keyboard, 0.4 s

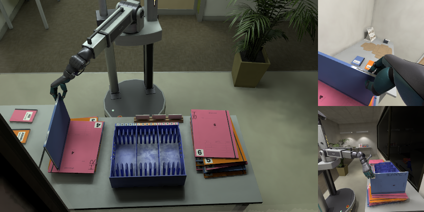R -524 1066 951, -1 88 -47, -100 -6 -8, 13, tips 15 36 122, 24 64 122, 3 63 122, -12 63 120, -27 74 107. Base. Camera 1359, 2 76 65, 100 -3 0

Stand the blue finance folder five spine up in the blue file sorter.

> d4 r1 s31 i1 q2 j2 z7 thumb 0 -5 0 index -1 3 1 middle 1 2 1 ring 0 3 0 little -1 -4 0
